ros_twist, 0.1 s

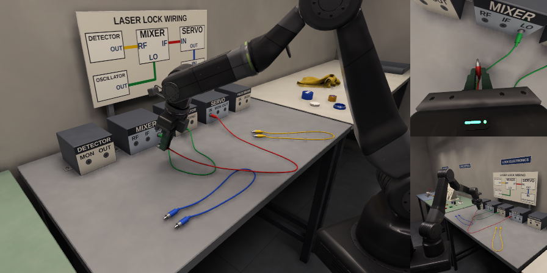R 510 443 73, 23 25 -94, 71 -70 -1, 12. Base. Camera -213 598 462, 83 -33 -44, -37 -93 0

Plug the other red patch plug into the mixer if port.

twist: {linear: {x: 0.174, y: 0.008, z: -0.043}, angular: {x: -0.03, y: -0.02, z: -0.93}}
gripper: {position: 0.000}
cmd_vel: {linear: {x: 0.000, y: 0.000}, angular: {z: 0.00}}
